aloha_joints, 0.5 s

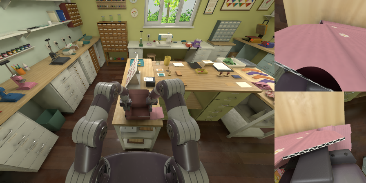R joints -9 46 4 98 -13 14 23, 555 -124 73, 32 -1 -95, -3 -100 0, 0. L joints -11 42 20 79 3 39 8, 511 94 67, 0 -3 -100, -1 -100 3, 31. Torso joints 770. Base. Camera 21 -2 769, 72 0 -70, 0 -100 0
[-0.192, 0.726, 0.348, 1.379, 0.044, 0.685, 0.144, 0.32, -0.158, 0.809, 0.067, 1.714, -0.234, 0.242, 0.405, 0.00, 0.770, 0.000, 0.000, 0.000]

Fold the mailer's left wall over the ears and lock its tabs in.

[-0.232, 0.738, 0.339, 1.363, -0.001, 0.709, 0.205, 0.37, -0.157, 0.827, 0.071, 1.700, -0.245, 0.240, 0.414, 0.00, 0.770, 0.000, 0.000, 0.000]
